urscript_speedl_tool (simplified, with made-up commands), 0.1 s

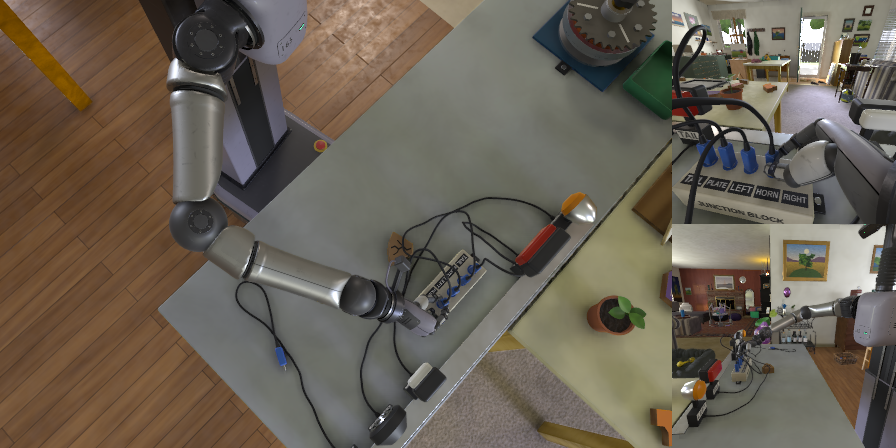R 220 1015 119, 64 66 40, 55 -3 -83, 4, tips 14 26 105, 13 47 106, 5 38 53, -9 36 47. Base. Camera 1937, 1 96 27, 100 -1 0

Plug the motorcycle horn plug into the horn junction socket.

speedl(in_tool([0.003, 0.004, -0.015, 0.00, 0.00, 0.00]), a=5)
rq_move(237)
set_thumb([0.000, -0.014, 0.001])
set_index([-0.001, 0.014, 0.001])
set_middle([0.000, 0.000, 0.000])
set_ring([0.000, 0.000, 0.000])
set_base([0.000, 0.000, 0.00])
